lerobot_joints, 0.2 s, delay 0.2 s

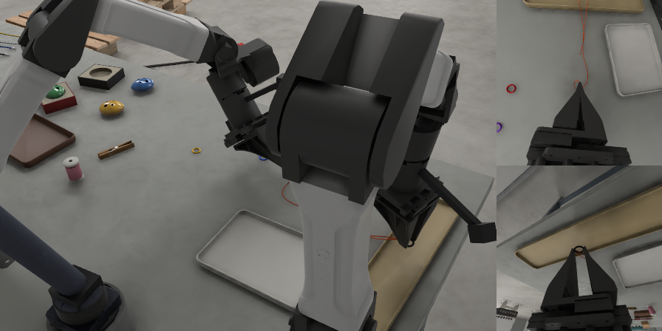R joints -5 -6 127 54 83 -71, 297 -339 44, 9 12 -99, -92 40 -3, 17. L joints 36 44 76 48 50 107, 375 -110 53, -25 -62 -75, -92 40 -2, 0. Camera -245 -390 576, 69 39 -61, 46 -89 -5
{"right_j1.pos": -4.6, "right_j2.pos": -5.7, "right_j3.pos": 126.9, "right_j4.pos": 54.4, "right_j5.pos": 82.7, "right_j6.pos": -70.7, "right_grip.pos": 23, "left_j1.pos": 36.5, "left_j2.pos": 44.3, "left_j3.pos": 75.8, "left_j4.pos": 47.6, "left_j5.pos": 49.7, "left_j6.pos": 107.3, "left_grip.pos": 0}

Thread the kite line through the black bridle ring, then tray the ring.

{"right_j1.pos": -5.0, "right_j2.pos": -4.5, "right_j3.pos": 129.3, "right_j4.pos": 51.1, "right_j5.pos": 82.7, "right_j6.pos": -70.9, "right_grip.pos": 20, "left_j1.pos": 36.5, "left_j2.pos": 44.3, "left_j3.pos": 75.8, "left_j4.pos": 47.8, "left_j5.pos": 51.8, "left_j6.pos": 107.4, "left_grip.pos": 0}
